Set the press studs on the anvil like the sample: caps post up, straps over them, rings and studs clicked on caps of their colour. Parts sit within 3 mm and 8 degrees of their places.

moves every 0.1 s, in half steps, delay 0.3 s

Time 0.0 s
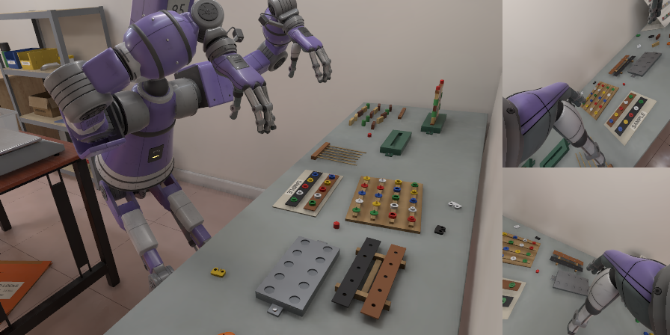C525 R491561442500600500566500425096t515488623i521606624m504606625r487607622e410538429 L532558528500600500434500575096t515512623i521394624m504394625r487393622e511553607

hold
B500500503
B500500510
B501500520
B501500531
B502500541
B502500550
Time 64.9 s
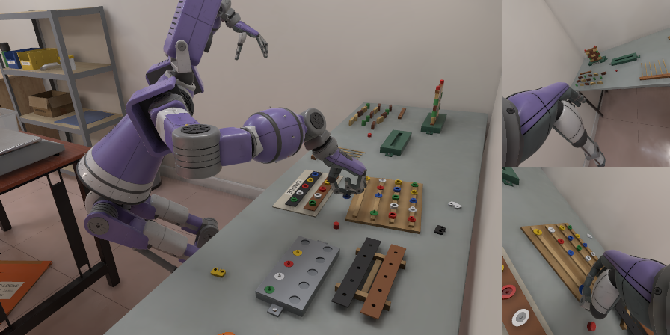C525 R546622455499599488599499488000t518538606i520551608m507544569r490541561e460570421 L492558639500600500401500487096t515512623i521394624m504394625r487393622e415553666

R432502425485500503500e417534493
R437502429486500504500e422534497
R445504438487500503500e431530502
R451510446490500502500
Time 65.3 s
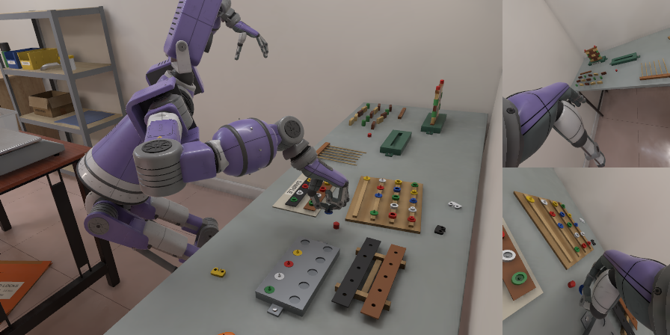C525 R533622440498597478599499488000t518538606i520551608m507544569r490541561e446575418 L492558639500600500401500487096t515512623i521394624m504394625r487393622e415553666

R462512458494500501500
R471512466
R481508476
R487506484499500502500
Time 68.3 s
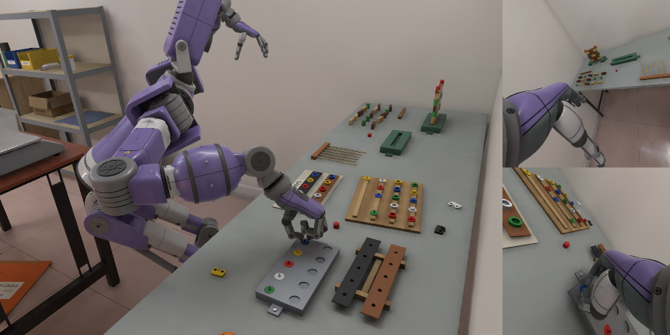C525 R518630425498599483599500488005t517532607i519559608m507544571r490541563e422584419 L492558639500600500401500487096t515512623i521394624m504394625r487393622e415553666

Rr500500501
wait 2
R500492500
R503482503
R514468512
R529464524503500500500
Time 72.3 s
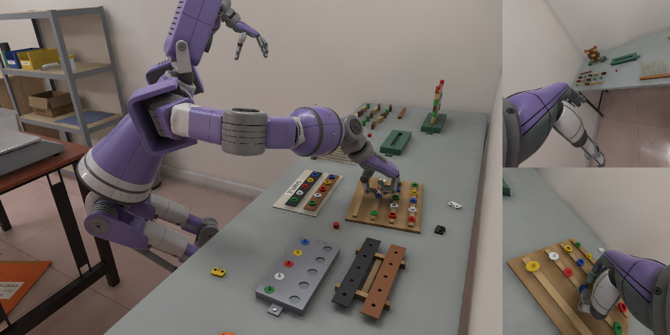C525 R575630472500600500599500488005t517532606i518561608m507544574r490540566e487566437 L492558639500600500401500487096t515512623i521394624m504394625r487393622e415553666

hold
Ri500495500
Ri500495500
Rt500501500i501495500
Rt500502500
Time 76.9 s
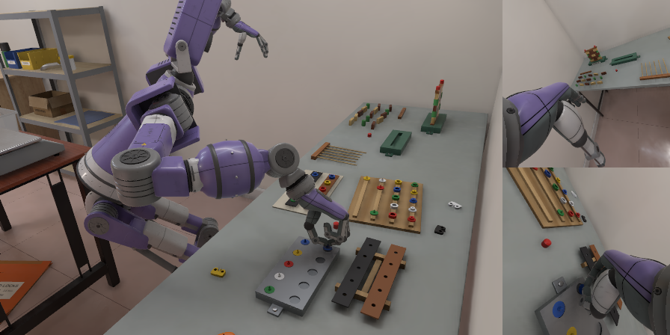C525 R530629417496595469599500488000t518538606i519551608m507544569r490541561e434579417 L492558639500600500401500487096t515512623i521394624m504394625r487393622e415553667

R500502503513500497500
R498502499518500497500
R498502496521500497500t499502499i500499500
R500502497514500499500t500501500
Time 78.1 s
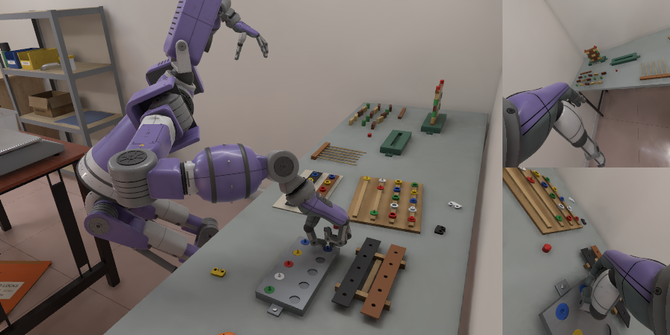C525 R530630418498598483599500488002t518533606i519557608m507544569r490541562e433579418 L492558639500600500401500487096t515512623i521394624m504394625r487393622e415553667

Rr500500501
hold
hold
R500490500
R500480503
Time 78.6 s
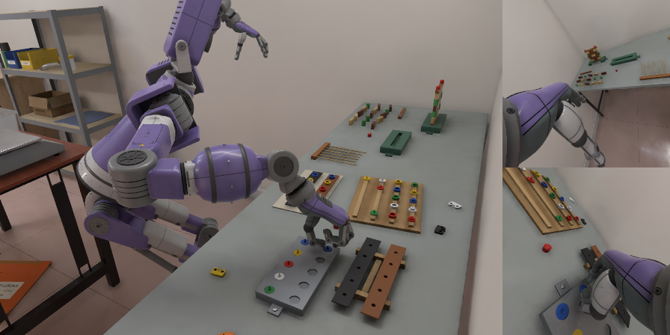C525 R530630418498598483599500488005t518533606i518562608m506543574r490540566e433579418 L492558639500600500401500487096t515512623i521394624m504394625r487393622e415553667

R507470514
R517466530503500500500
R532470553
R542482572504500501500
R549492585506500499500
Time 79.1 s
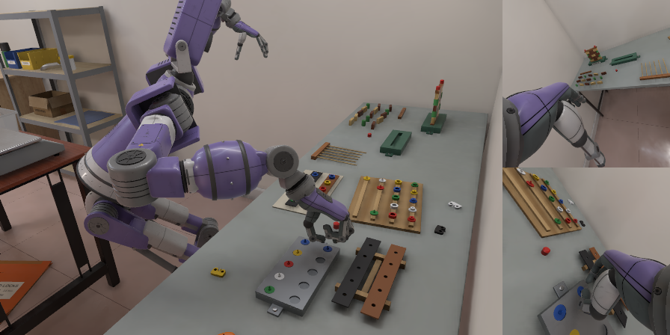C525 R531626420498599483599500488005t518533606i518562608m506543574r490540566e434578417 L492558639500600500401500487096t515512623i521394624m504394625r487393622e415553667

R554496592506500499500
R552498593506500499500
R552498593507500498500
R554500595507500498500
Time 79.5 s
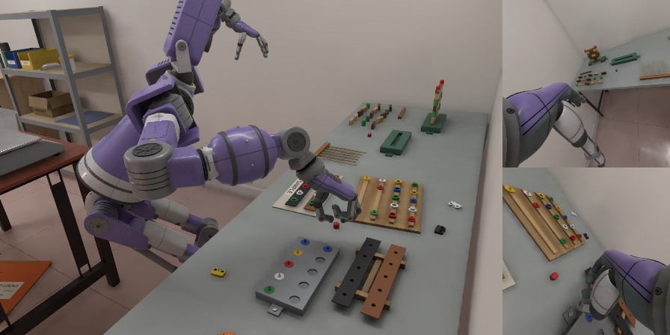C525 R539622435498599486599500488005t518533606i518562608m506543574r490540566e447574418 L492558639500600500401500487096t515512623i521394624m504394625r487393622e415553667

R552500593507500498500e583472528 Le500500500
R552500590508500499500
R554496592
R552500593506500499500
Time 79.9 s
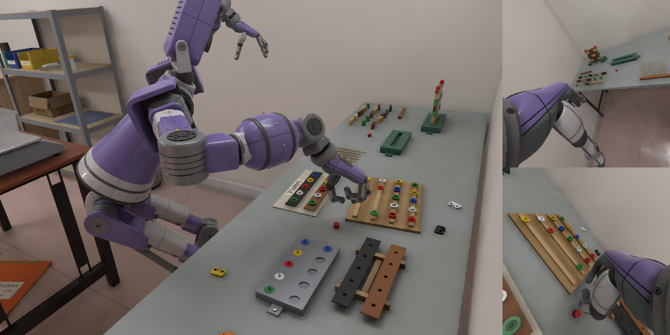C525 R549622452499600490599500488005t518533606i518562608m506543574r490540566e460570421 L492558639500600500401500487096t515512623i521394624m504394625r487393622e415553666

R552498593507498498500
R549500585507500498500e568486549
R547502581506500499500e564484551
R540506570504500498500e553490549
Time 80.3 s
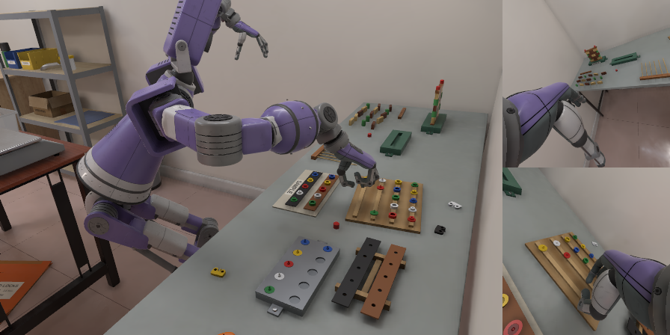C525 R561622473499600495599500488005t518533606i518562608m506543574r490540566e480565431 L492558639500600500401500487096t515512623i521394624m504394625r487393622e415553666

R534508559e545494543
R526508547503500500500
R520510538503500500500
R515508526
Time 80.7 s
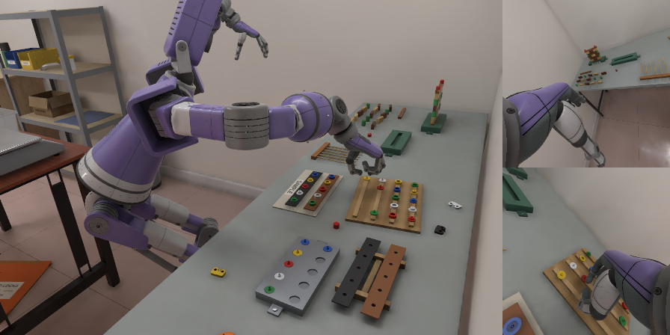C525 R570623489500600499599500488005t518533606i518562608m506543574r490540566e492563442 L492558639500600500401500487096t515512623i521394624m504394625r487393622e415553666

R510508516
hold
hold
R500500500
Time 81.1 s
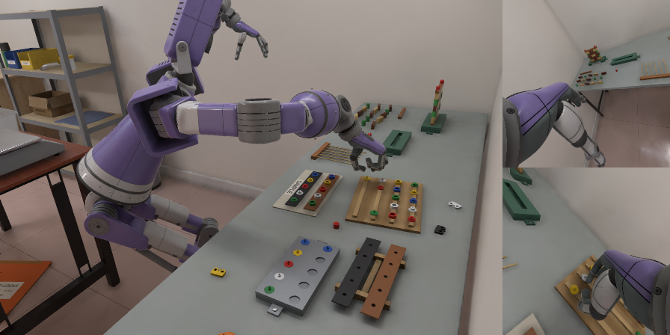C525 R574625496500600500599500488005t518533606i518562608m506543574r490540566e496563446 L492558639500600500401500487096t515512623i521394624m504394625r487393622e415553666

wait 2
R500506503
R501514506
R501520508
R501522506
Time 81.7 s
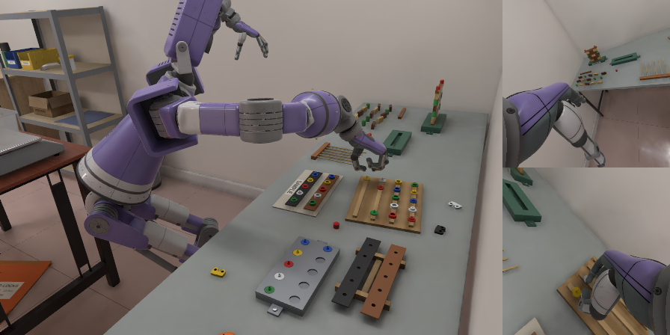C525 R574625496500600500599500488005t518533606i518562608m506543574r490540566e497563447 L492558639500600500401500487096t515512623i521394624m504394625r487393622e415553666

R500518503
R500514500
R500510500
hold
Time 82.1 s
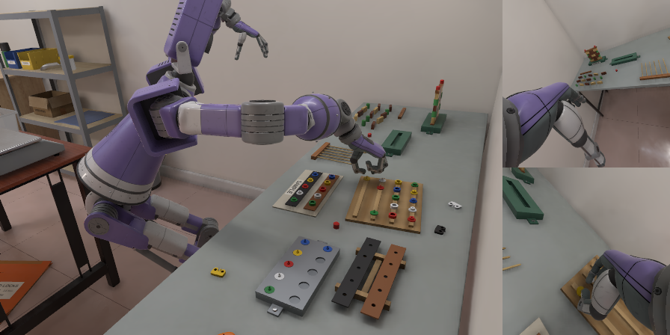C525 R574629498500600500599500488005t518533606i518562608m506543574r490540566e498565448 L492558639500600500401500487096t515512623i521394624m504394625r487393622e415553666

R500502500
hold
Rt499505500i500495500
hold
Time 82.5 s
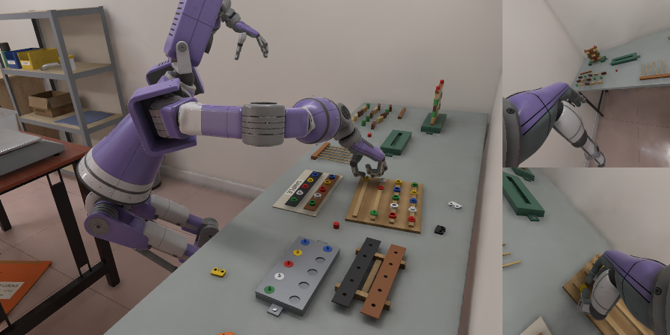C525 R574631498500600500599500488005t518533606i518562608m506543574r490540566e498566448 L492558639500600500401500487096t515512623i521394624m504394625r487393622e415553666

Rt500504500
Ri500495500
Ri500495500
Rt500501500i501495500
Rt500502500i501496499
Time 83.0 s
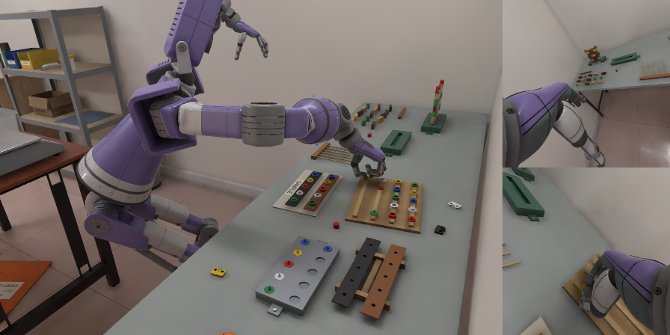C525 R574631498500600500599500488000t517537606i518558608m506543574r490540566e498566448 L492558639500600500401500487096t515512623i521394624m504394625r487393622e415553666

Rt500503500
Rt500501500
Rt500501499i500498499m500500499r500500499
Rm500500497r500500498
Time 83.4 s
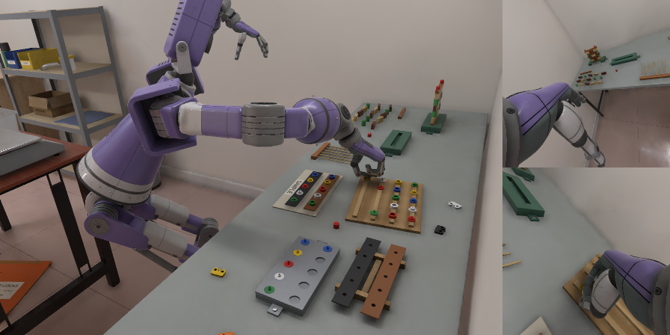C525 R574631498500600500599500488000t518538606i519552608m506543574r490540566e498566448 L492558639500600500401500487096t515512623i521394624m504394625r487393622e415553666

Rt500502499i500497499r500500497
Rm500500497r500500497
R500496500m500500497
R500486500r500501498
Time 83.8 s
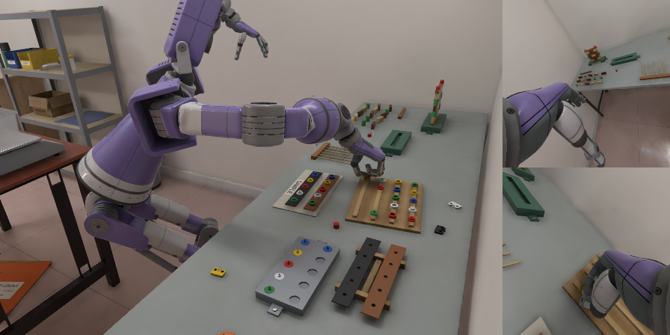C525 R574630498500600500599500488000t517538606i519552608m506543572r490540564e498566448 L492558639500600500401500487096t515512623i521394624m504394625r487393622e415553666

R496474492t501503498
R488464480
R476466457
R463474435497500500500e451490449
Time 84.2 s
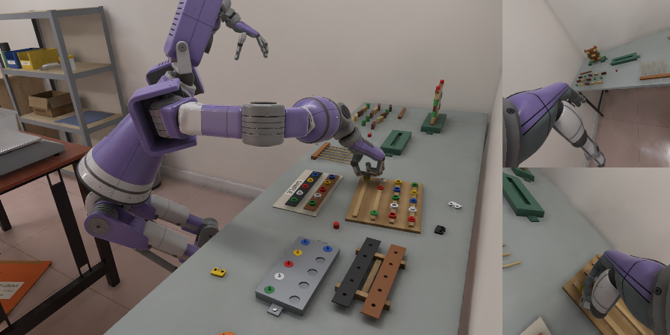C525 R574629498500600500599500488000t517538607i519552608m506544569r490541561e497565447 L492558639500600500401500487096t515512623i521394624m504394625r487393622e415553666

R454488417494500501500e442496441
R449494411492500501500e435504440
R446502405490500502500e431514442
R448498407490500502500e429514448
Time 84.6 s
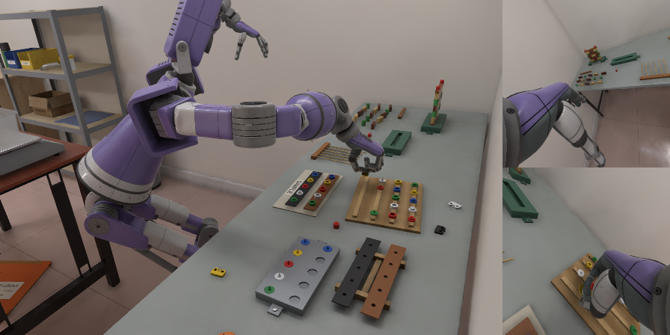C525 R569622488500600499599500488000t518538606i519552608m506544569r490541561e488563438 L492558639500600500401500487096t515512623i521394624m504394625r487393622e415553666

R447500404487500503500e428516453
R448500407487500503500e427520457
R449500408487500503500e425524466
R446498405487500503500e422524469
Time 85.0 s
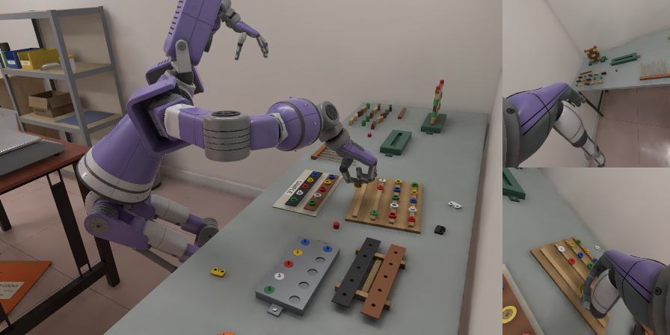C525 R559622471500600493599499488000t518538606i519552608m506544569r490541561e477565429 L492558639500600500401500487096t515512623i521394624m504394625r487393622e415553667

R448498407487500503500
R446500405487500503500
R448502407487500503500
R448500407487500503500e424532491
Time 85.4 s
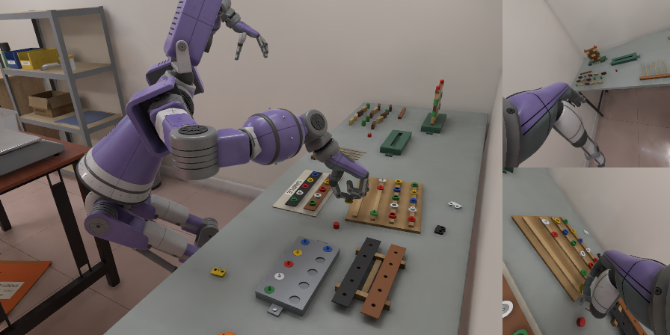C525 R547622449498599483599500488000t518538606i519552608m506544569r490541561e457571420 L492558639500600500401500487096t515512623i521394624m504394625r487393622e415553667

R449500408489500501500
R452502413490500502500
R456504422492500501500
R463506435494500501500
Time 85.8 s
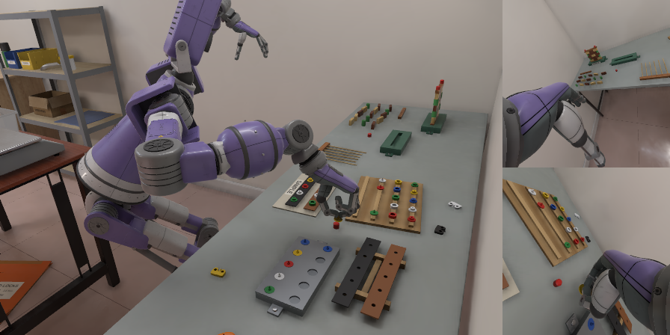C525 R536622429497597475599500489000t518538606i519552608m506544569r490541561e441577417 L492558639500600500401500487096t515512623i521394624m504394625r487393622e415553666

R470508446494502501500
R476510457e473516504
R481510466
R488508477
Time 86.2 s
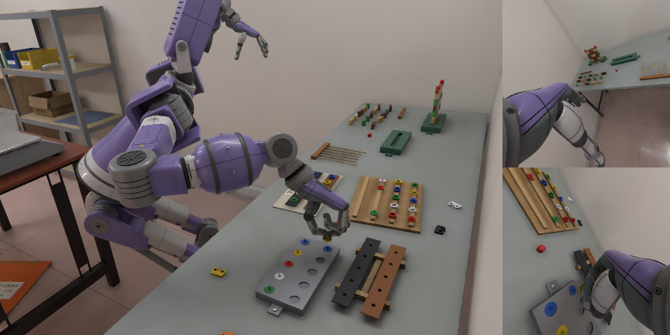C525 R528623414497595470599500489000t518538606i519552608m506544569r490541561e431580418 L492558639500600500401500487096t515512623i521394624m504394625r487393622e415553666

R493506486
hold
hold
hold
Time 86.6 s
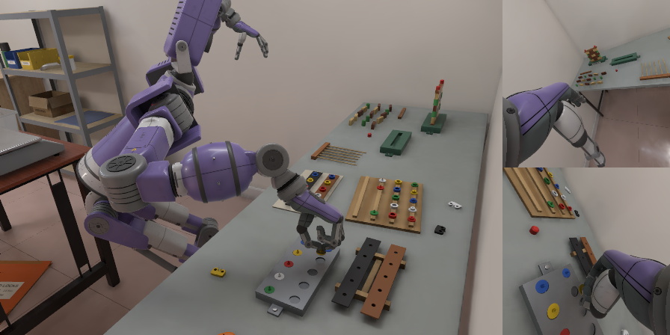C525 R524625408496595469599500488000t518538606i519552608m506544569r490541561e427582418 L492558639500600500401500487096t515512623i521394624m504394625r487393622e415553666

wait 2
R502504501
R502510501
R500516503
R500518503t500502499
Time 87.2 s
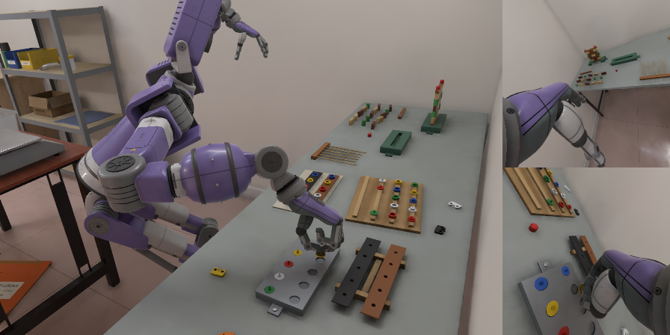C525 R524625407496595469599500488000t518538606i519552608m506544569r490541561e427582418 L492558639500600500401500487096t515512623i521394624m504394625r487393622e415553666

R500514503
R500512503
R501508506
R501504506
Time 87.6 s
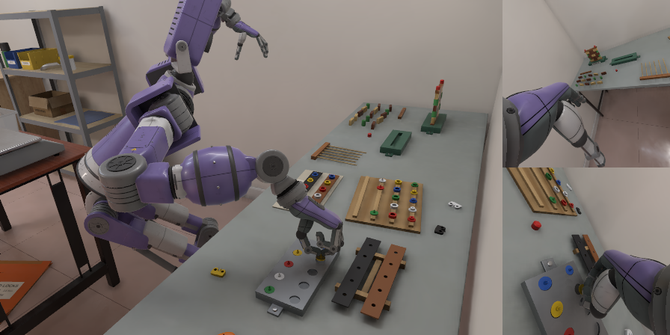C525 R524628408496595469599500488000t518538606i519552608m506544569r490541561e427582418 L492558639500600500401500487096t515512623i521394624m504394625r487393622e415553666

R502502504506498499500
R500502503513498497500
R501502498518500497500
R500502497521500497500t500502499
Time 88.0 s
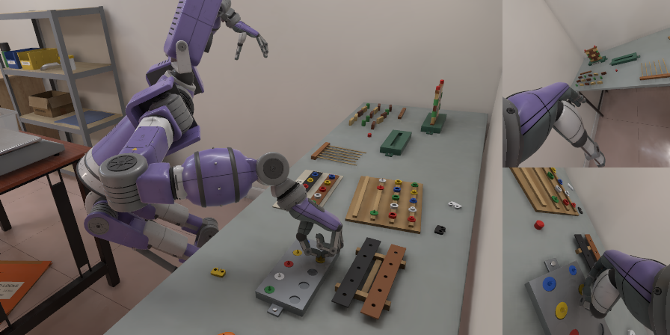C525 R524629409496595470599500488000t518538606i519552608m506544569r490541561e428582418 L492558639500600500401500487096t515512623i521394624m504394625r487393622e415553666

R500500497514500499500t500501500i500499500
Rt500499500i500501500
R500500500t500498500i500502500
Rt500497500i499504500m500500501r500500501
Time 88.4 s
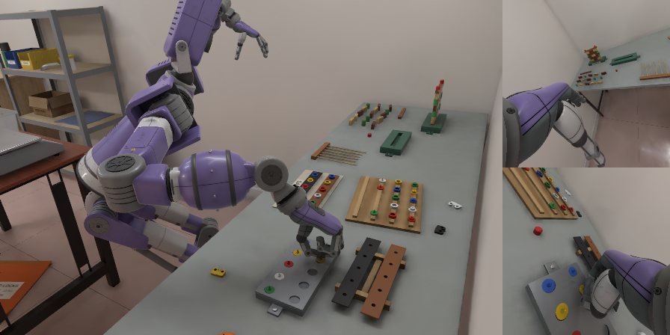C525 R524630409498598482599500489000t517538606i519551608m506544569r490541561e426582418 L492558639500600500401500487096t515512623i521394624m504394625r487393622e415553666

Rt500492502i499510500m500500502r500499503
Rt500495500r500499504
Rt500498500m500500502
Rm500500502r500500502
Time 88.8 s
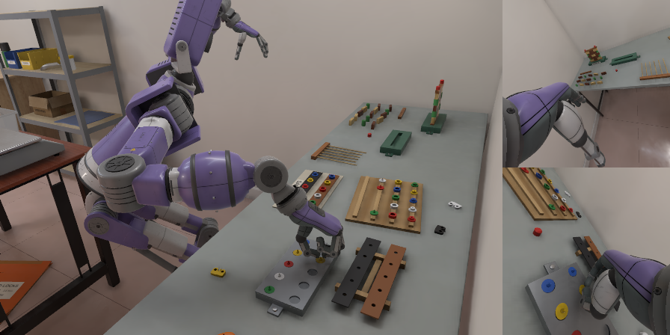C525 R524630409498598482599500488000t517535607i519556608m506543570r490541562e427582418 L492558639500600500401500487096t515512623i521394624m504394625r487393622e415553666

Rm500500502
Rm500500502r500500501
Rm500500502
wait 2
R500492500
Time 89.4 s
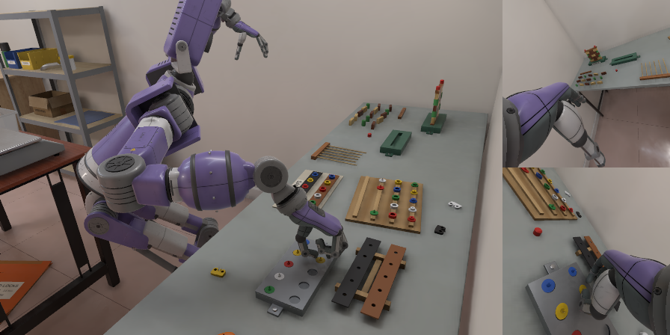C525 R524630409498598482599500488005t517532607i518562608m506543574r490540566e427582418 L492558639500600500401500487096t515512623i521394624m504394625r487393622e415553666

R503482503503500500500
R510470513
R521464528
R537472549503500500500e539494496
R553482568504500501500
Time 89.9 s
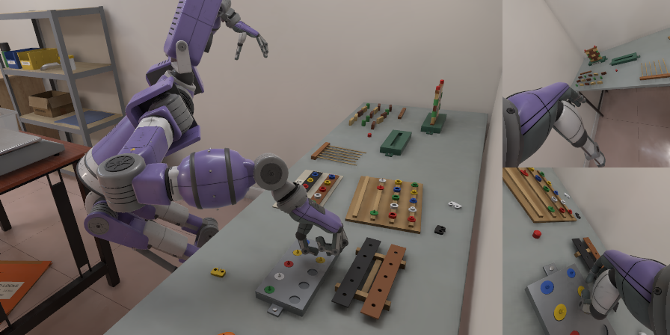C525 R525627410498599483599500488005t517532607i518562608m506543574r490540566e427582418 L492558639500600500401500487096t515512623i521394624m504394625r487393622e415553666

R561492577506500499500
R564496585506500499500
R566500586506500499500
R566500586506500499500
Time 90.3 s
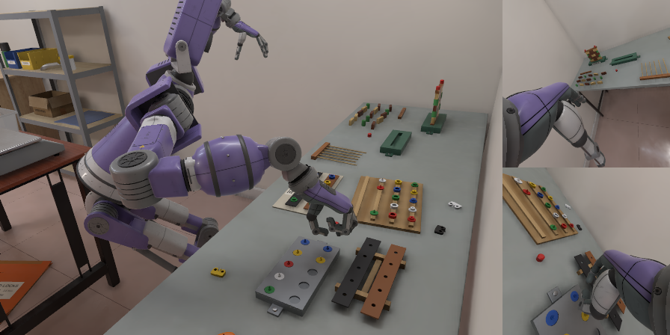C525 R535622422498599486599500488005t517533607i518562608m506543574r490540566e438578417 L492558639500600500401500487096t515512623i521394624m504394625r487393622e415553666

R564500585507500498500
R564498585507500498500
R566498584507500498500
R566498584507500498500e585472532
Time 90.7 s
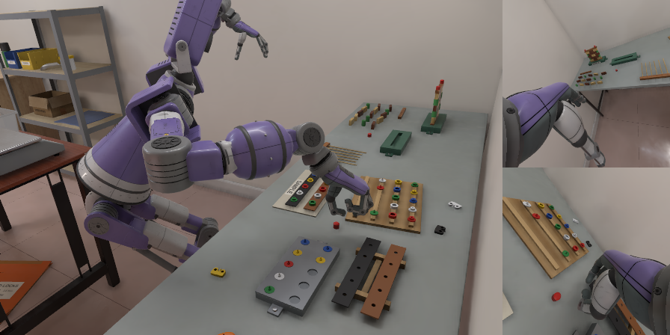C525 R548622440498599490599500488005t517533607i518562608m506543574r490540566e454572419 L492558639500600500401500487096t515512623i521394624m504394625r487393622e415553666

R566498586507500498500e582472542
R563498584507500498500e575474544
R561502580506500499500
R555502572506500499500
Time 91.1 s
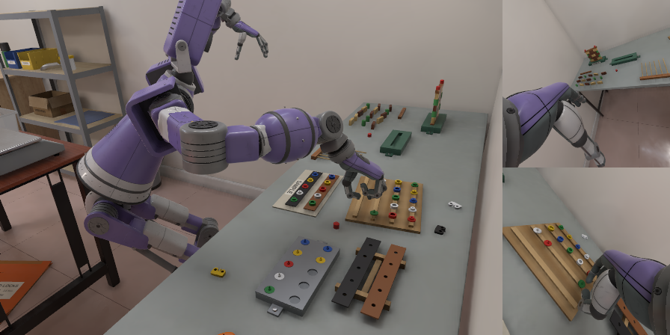C525 R561622458499600495599500488005t517533607i518562608m506543574r490540566e472566426 L492558639500600500401500487096t515512623i521394624m504394625r487393622e415553667

R548504564
R542506553504500498500
R534508544
R526510535
